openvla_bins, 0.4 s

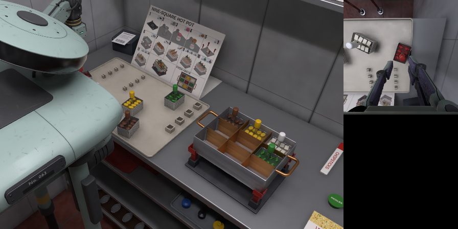R -397 -254 1446, -3 75 66, -77 -44 47, 38. Base. Camera 945, 4 -75 -66

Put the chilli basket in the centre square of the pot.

126 128 129 128 128 128 81 128 128 128
